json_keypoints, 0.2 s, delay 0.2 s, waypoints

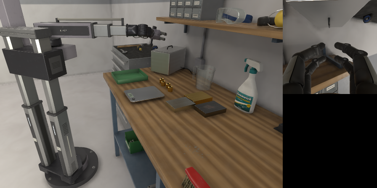R 476 -685 1196, 93 -25 -27, 26 97 0, 21, tips 19 -18 147, 18 19 147, -18 19 147, -18 -18 147. Camera -910 -1132 1411, 82 37 -43, 41 -91 0
{"arm": {"points": [364.5, -655.7, 1228.6, 470.8, -705.0, 1195.7, 481.3, -665.7, 1195.9], "thumb": [18.5, -18.1, 146.8], "index": [18.4, 18.6, 146.9], "middle": [-18.4, 18.6, 146.7], "ring": [-18.4, -18.1, 146.7]}}

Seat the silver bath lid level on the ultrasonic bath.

{"done": true}
